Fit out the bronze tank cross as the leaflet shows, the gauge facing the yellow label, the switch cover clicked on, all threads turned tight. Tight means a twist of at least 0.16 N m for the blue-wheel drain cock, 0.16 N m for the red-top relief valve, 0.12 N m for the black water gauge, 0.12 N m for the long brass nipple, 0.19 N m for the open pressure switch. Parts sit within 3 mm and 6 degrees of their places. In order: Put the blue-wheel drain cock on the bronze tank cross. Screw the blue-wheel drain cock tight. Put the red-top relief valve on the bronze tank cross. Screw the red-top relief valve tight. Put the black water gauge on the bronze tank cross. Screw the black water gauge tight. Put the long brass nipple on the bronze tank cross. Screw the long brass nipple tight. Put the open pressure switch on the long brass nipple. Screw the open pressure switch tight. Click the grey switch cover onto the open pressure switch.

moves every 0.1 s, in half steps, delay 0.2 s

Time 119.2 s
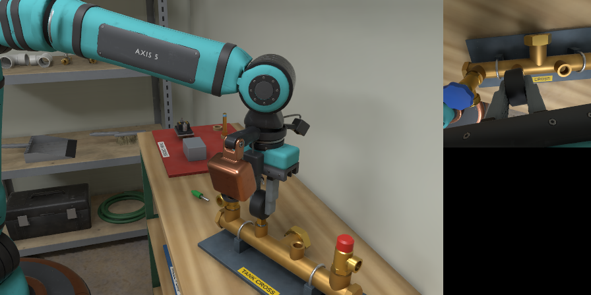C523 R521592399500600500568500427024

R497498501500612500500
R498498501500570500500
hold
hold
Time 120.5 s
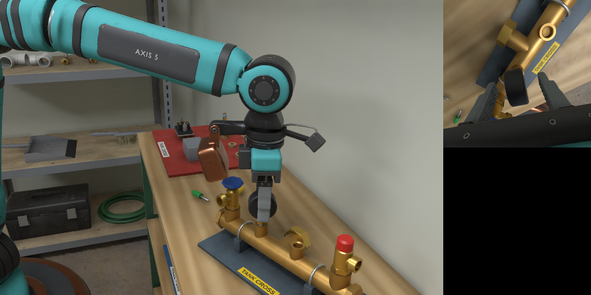C523 R521593399500600500495500400069

R498498502500454500500
R498498502500412500500
R498496500500378500500
R498496502500364500500
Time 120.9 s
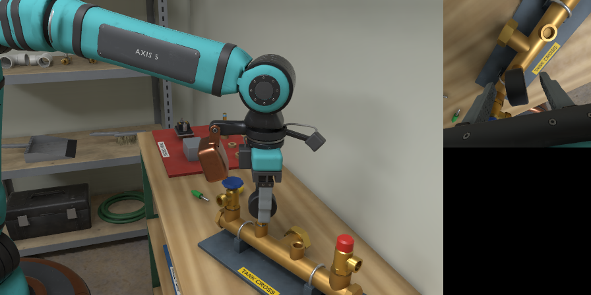C523 R521593399500600500501500400069

R497496501498360499500
R496498502498360499500
R496498502498360499500
R498498501500360500500
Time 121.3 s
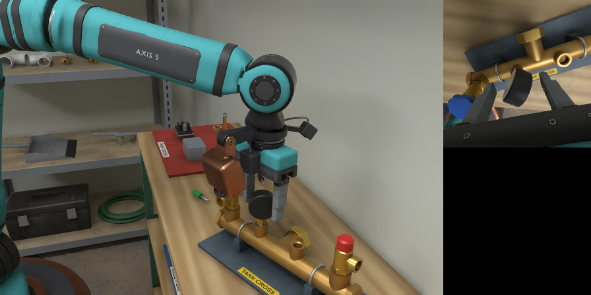C523 R521592399500600501566501425069

R498498501500360500500
R498496501500360500500
R498496502500360500500
R498496502500360498500
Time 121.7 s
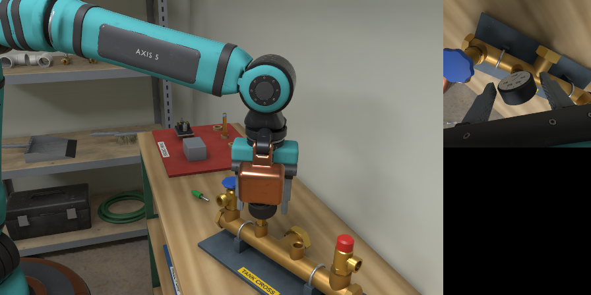C523 R521593399500600500600500493069

R497498501501360498500
R497498501500360500500
R499496502500360500500
R498496501500360500500
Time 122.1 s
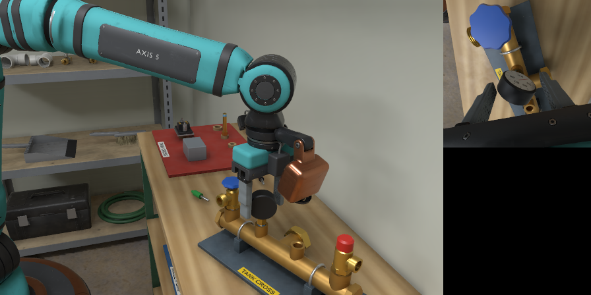C523 R521593399500600500575500566069

R498496501500360500500
R496498501500360500500
R498498502500360500500
R498498502500360500500
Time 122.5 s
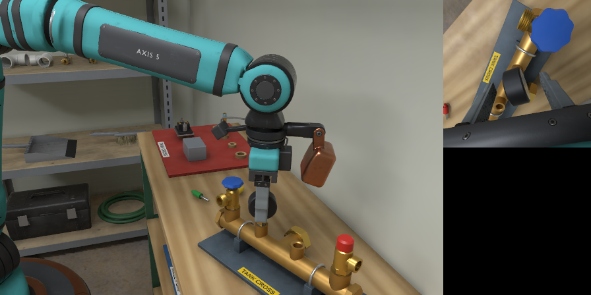C523 R521592399500600500507500600069

R499496502501360498500
R499496502501360498500
R499496502500360500500
R498498501500370500500
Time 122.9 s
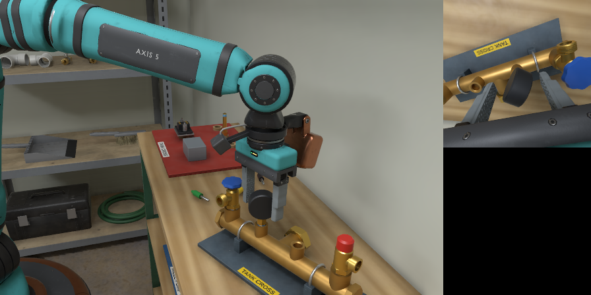C523 R521592399500600500427500569069

R498498501501408502500
R498498501501450502500
hold
hold
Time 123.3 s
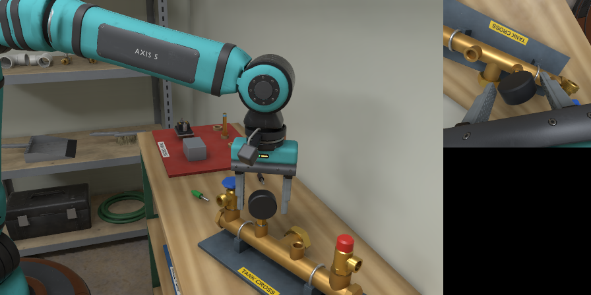C523 R521592399500600500401500513069

hold
R498496502500500500472
hold
hold
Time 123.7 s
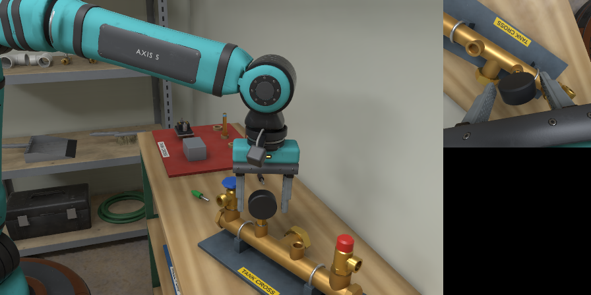C523 R521593399500600500400500505068

hold
hold
R498498502500526498500
R498498502500566498500
R498498502500602498500
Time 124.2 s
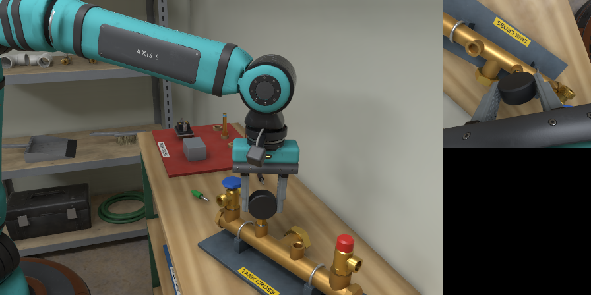C523 R521592399500600500400500506051

R498498502500622498500
R499498503499628498500
R499498503499630498500
R498498501499632498500
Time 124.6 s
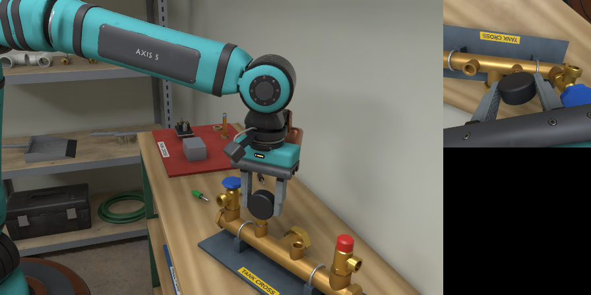C523 R521593399500600500417500556051

R499498502498632499500
R499498502498632499500
R499498502498632499500
R498498502498632500500
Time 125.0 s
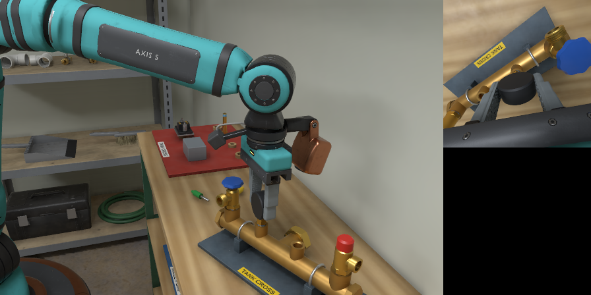C523 R521593399500600500485500599051

R498498502500632500500
R498498502500632500500
R498498501498632501500
R498498501498632501500
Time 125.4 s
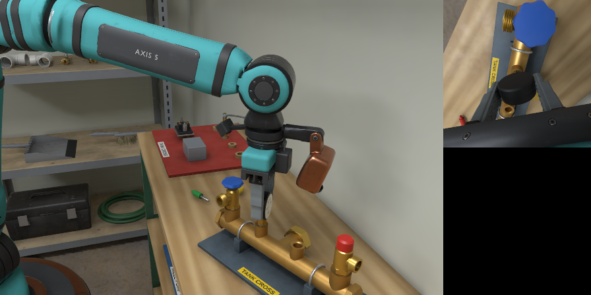C523 R521593399500600500548500588051

R499498501500632500500
R499498502500632500500
R499498502500632500500
R498498501500622502500
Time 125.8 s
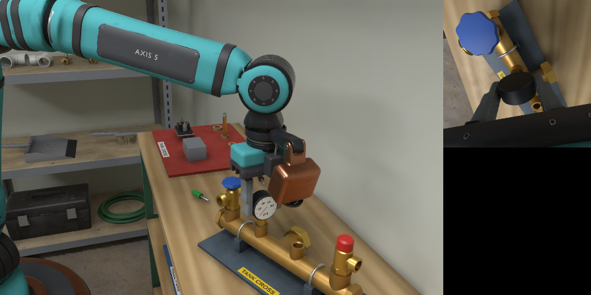C523 R521593399500600500594500533051

R498498502500610500500
R498498502500594500500
R499498502501580502500
R498498501501566502500
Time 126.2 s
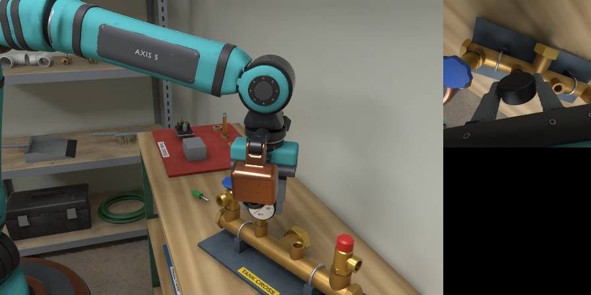C523 R521593399500600500594500467051

R498498501500554500500
R498498501500542500500
R498498501500532500500
R499498501500522500500
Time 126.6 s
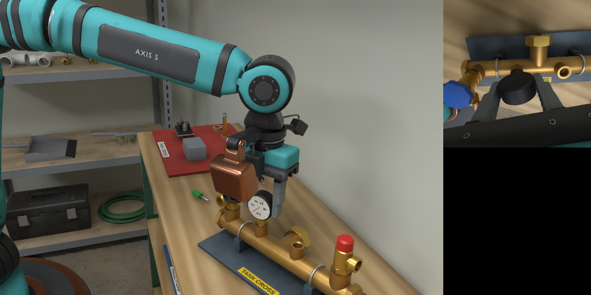C523 R521593399500600500574500433051

hold
hold
hold
hold
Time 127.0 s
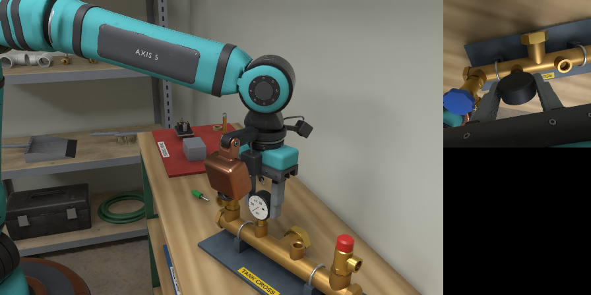C523 R521593399500600500568500427051

R499498501500502500514
hold
hold
hold
R496492502
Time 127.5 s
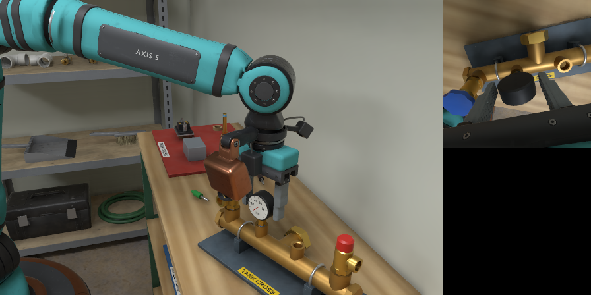C523 R521593399500600500567500426065

R496482502
R497466503
R496440510500496500500
R496424526500488497500
R494432565497468489500
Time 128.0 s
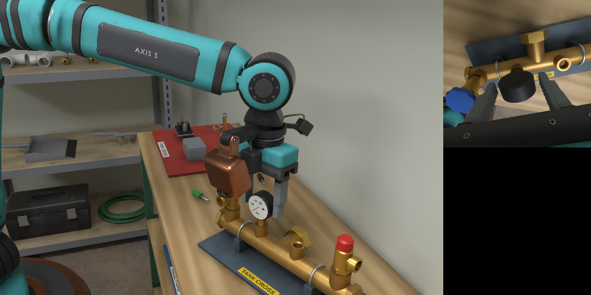C523 R521590399500600500567500426065

R494454605492448476500
R496476630489434463500
R498486635484426453500
R499490629482424445500
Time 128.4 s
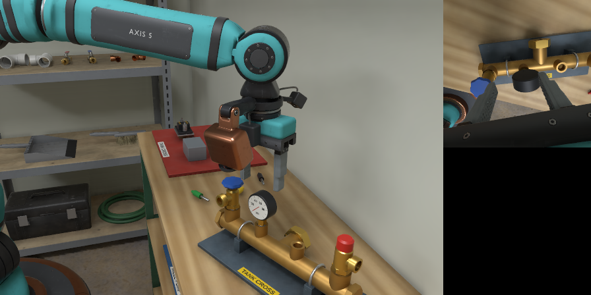C523 R521581407505600499577495436065

R500490625477422442500
R499490624474422442500
R498490623470422446500
R497490624467420451500
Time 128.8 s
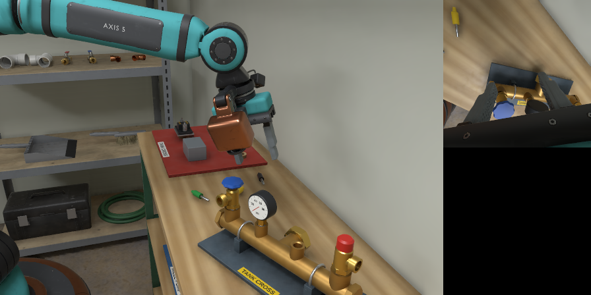C523 R521579430536593497591464479065

R493492624464418459500
R490494626461418470500
R489496625455418480500
R489498626454418486500
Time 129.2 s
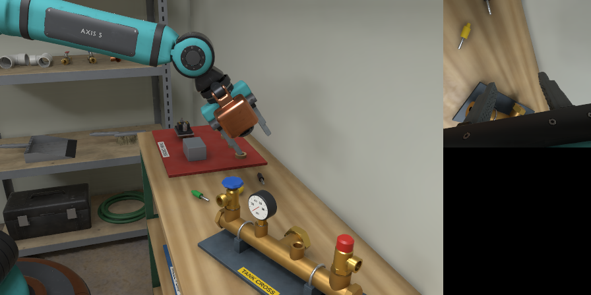C523 R521578447557582502580444520065

R487498624452416490500
R486498624453416490500
R486498624453416490500
R484498624452416487500
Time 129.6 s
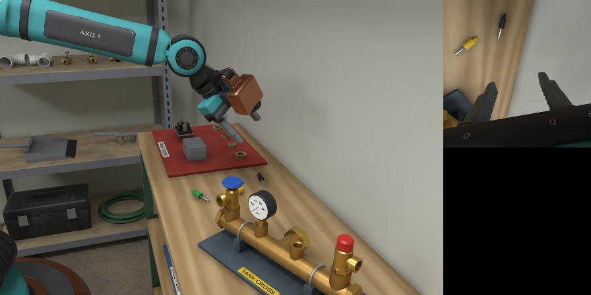C523 R519578467562578509555449566065

R484498625452416486500
R486498625452416485500
R486498623453418485500
R485500624454418489500
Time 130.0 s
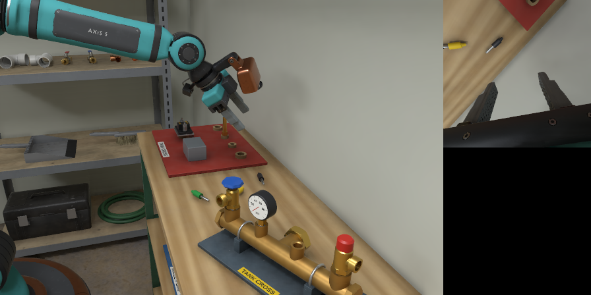C523 R517578487561577516514469594065

R482500625452418496500
R481502623450418504500
R479504622449418515500
R477506617449418525500
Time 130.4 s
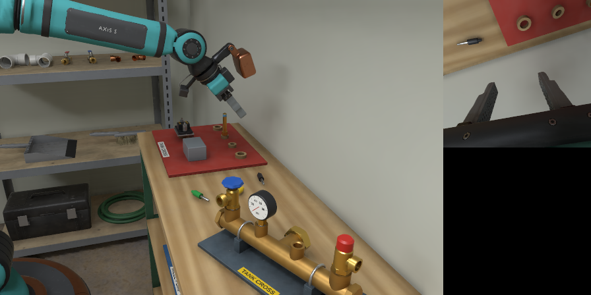C523 R515578507557579522469496595065

R475506616450420533500
R474506614451422540500
R472510616453422544500
R473516621458424543500
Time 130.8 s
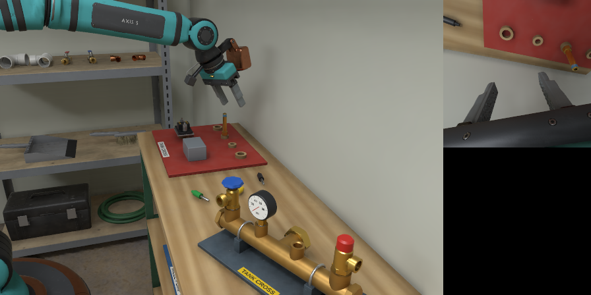C523 R512579526539590520430514570065

R475522621464426541500
R478534611475436531500
R483544594482448523500
R488548564491466512500
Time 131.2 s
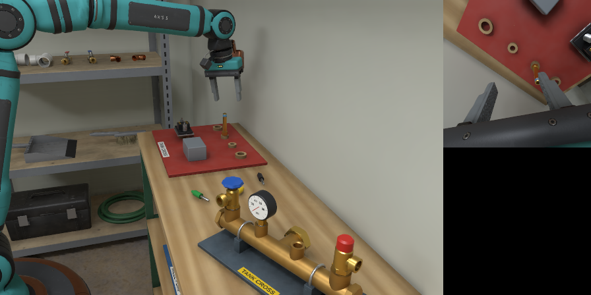C523 R508581546511599506405509531065

R492542540497480507500
R496528517
R498516504
hold
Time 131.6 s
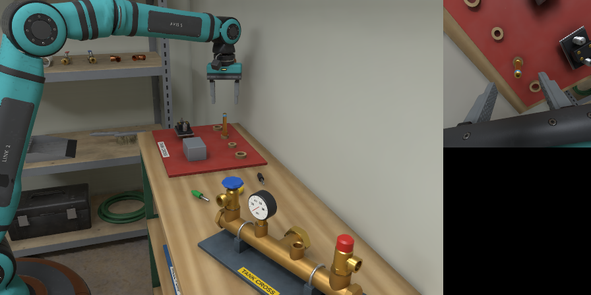C523 R505589559501600500400501507065

hold
hold
hold
hold
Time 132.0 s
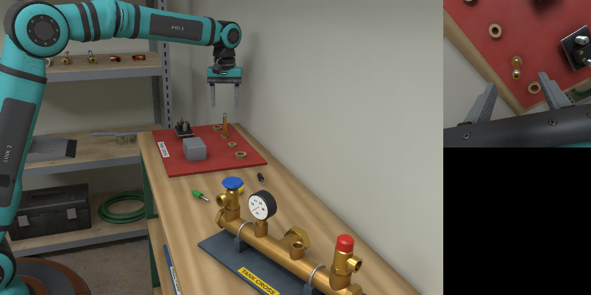C523 R505591559500600500400500507065

hold
R498496496
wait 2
R500512496
R500530496
R500546496
R498554496
R498552496
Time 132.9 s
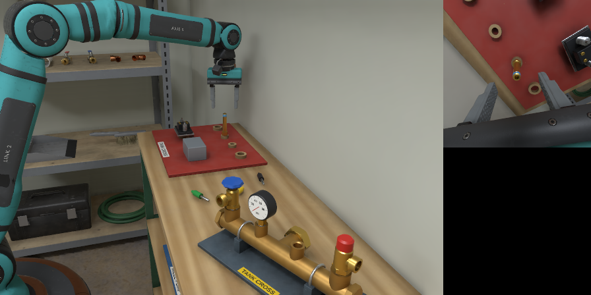C523 R506593559500600500400500507065

R498546498
R498534498
R498520498
R498510498
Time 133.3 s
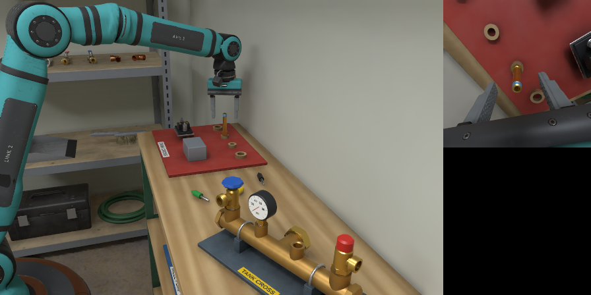C523 R506602559500600500400500507065

hold
hold
hold
hold
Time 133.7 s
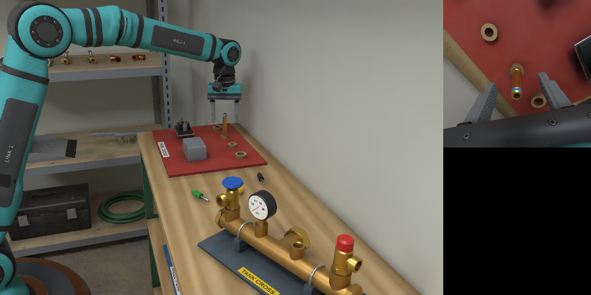C523 R505605559500600500400500507065

R498496498500500500460
R498496498500500500460
R498496498500500500460
R498496498500500500465
hold
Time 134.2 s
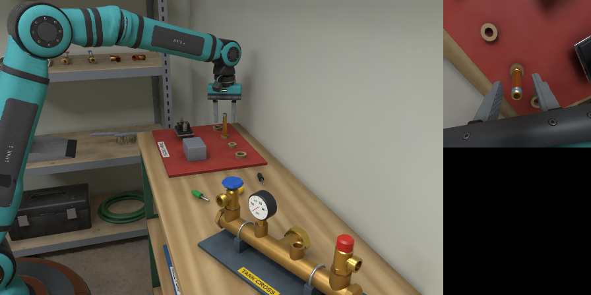C523 R505605559500600500400500507035

hold
R500490498
R500480498
R500456496
R499426492
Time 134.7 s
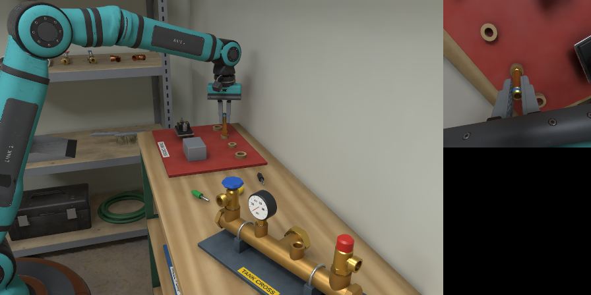C523 R505605559500600500400500507013

R500398476
R507378449500498500500
R513382415500496500500
R519400383500494500500
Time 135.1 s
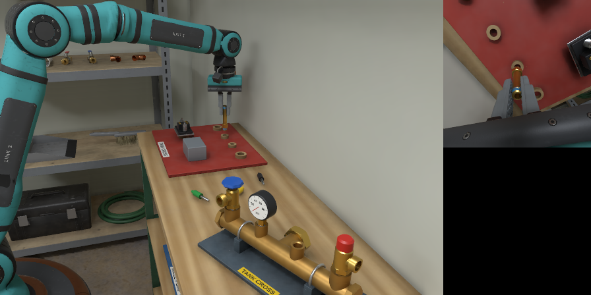C523 R506596558500600500400500506013

R520428361500492500500
R523454345500492500500
R524474339498490500500
R526488335498490500500
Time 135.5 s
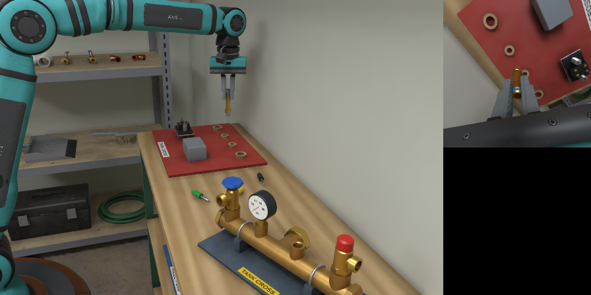C523 R508579542500600501400500504013

R526494334498488500500
R525496332498488500500
R525498332498488498500
R524498333498486498500
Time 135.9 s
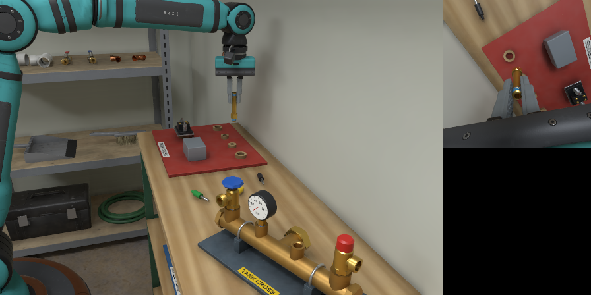C523 R513576516500600500400500498013

R525498333500486498500
R526498333500486500500
R526498334500486500500
R527498334498486500500
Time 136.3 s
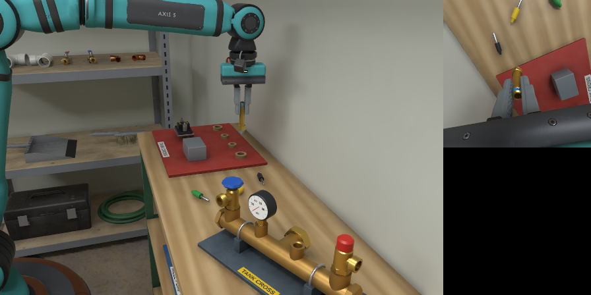C523 R517576490500600500400500490013

R526498334498486500500
R526498334498486500500
R525498334498486500500
R526500334498486500500
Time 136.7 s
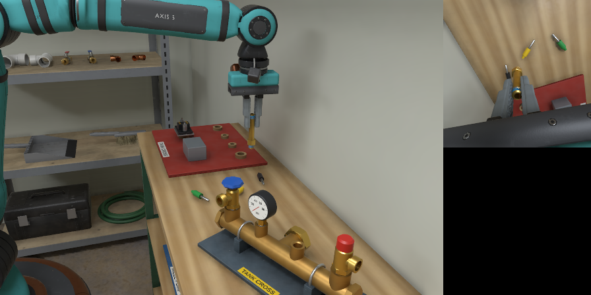C523 R522576460500600501402500482013

R526498334498488500500
R527498334498488500500
R526500333498488500500
R527500333498488499500
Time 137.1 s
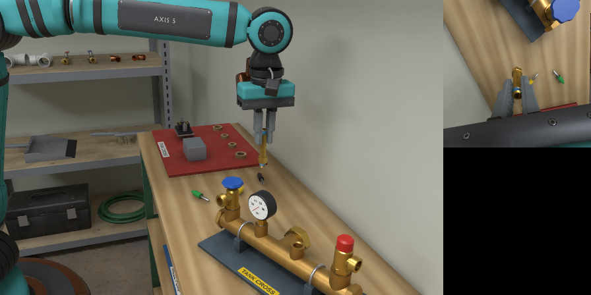C523 R526576437500600501403500475013

R527500335498488499500
R525502338498490499500
R525508348498492499500
R521512366498494499500
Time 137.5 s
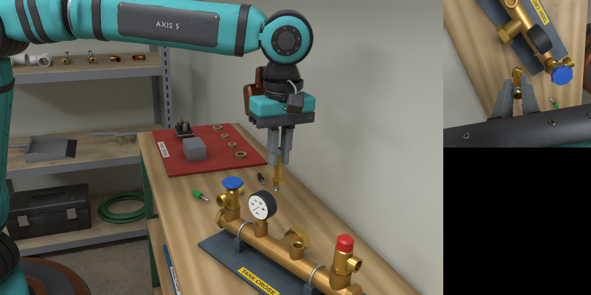C523 R531576407500600501405501468013

R517518393497494501500
R512520428
R507520460
R503514482
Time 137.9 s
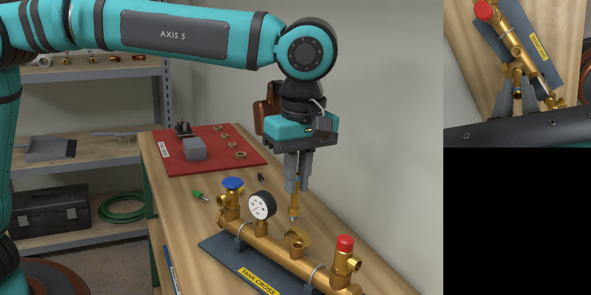C523 R534578386500600501407500464013

hold
hold
hold
hold
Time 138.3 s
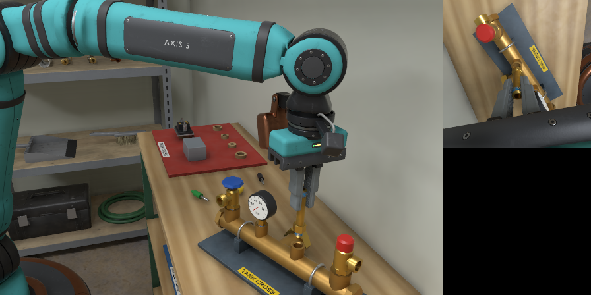C523 R535581382500600500407500464013

hold
hold
R496498505
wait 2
R499496504
R499496504
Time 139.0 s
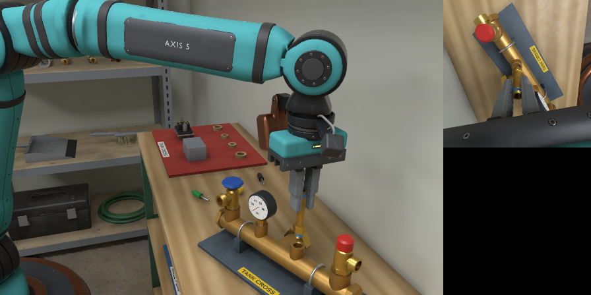C523 R535581382500600500407500464013

hold
hold
R497504501501502498500
R497512501501504498500
R497518501
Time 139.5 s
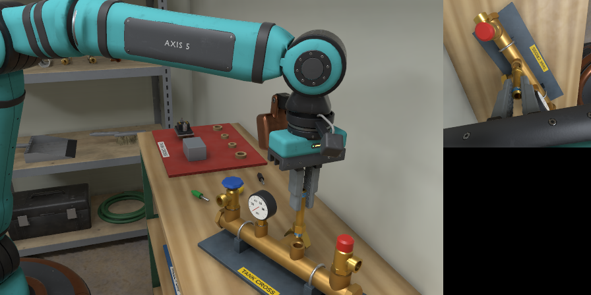C523 R535581383500600500407500464013

R497520501500504500500
R497518501
R497516501
R497512501
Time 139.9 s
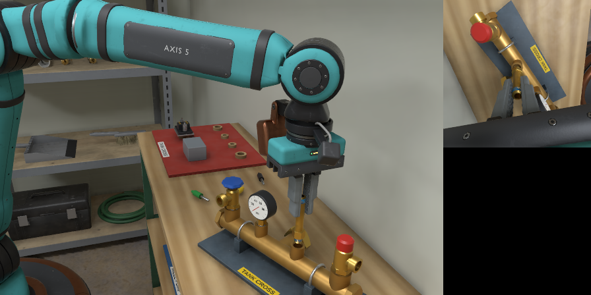C523 R535585383500600501406500466013

R497508501
R499506502
hold
hold
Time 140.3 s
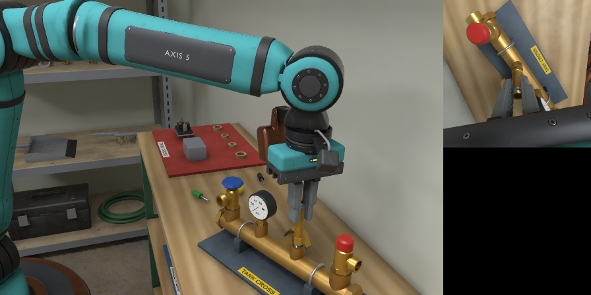C523 R535587383500600500406500466013

R497502501500544500500
R497502501500588500500
R497502501500626500500
R496502501500638500500
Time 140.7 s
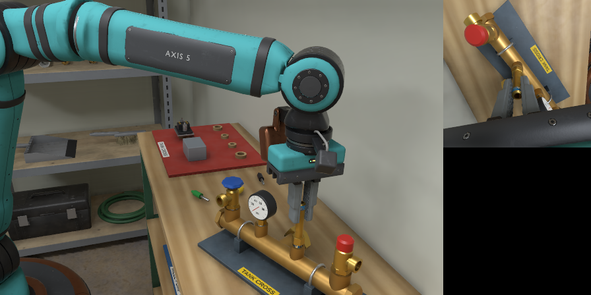C523 R535587383500600500403500476013

R496502502498642500500
R497502503498644500500
R496502502500644500500
R497502502500644500500
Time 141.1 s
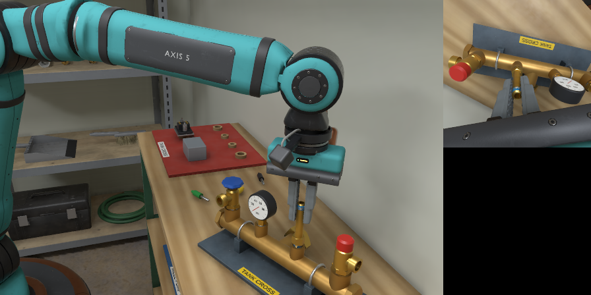C523 R535587383500600500418500557013

R497502503500644500500
R496502502500644500500
R497502503500644500500
R497502504500644500500
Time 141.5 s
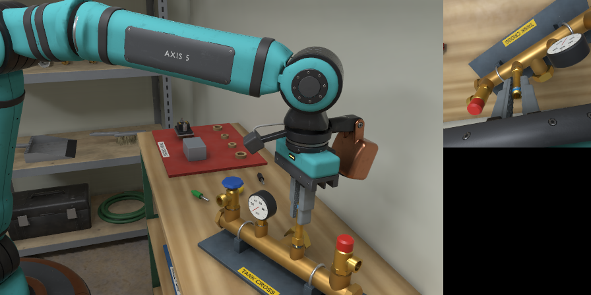C523 R535587383500600500474500597013

R498502502500644500500
R497502503500642502500
R497502503501642502500
R498502504500644500500
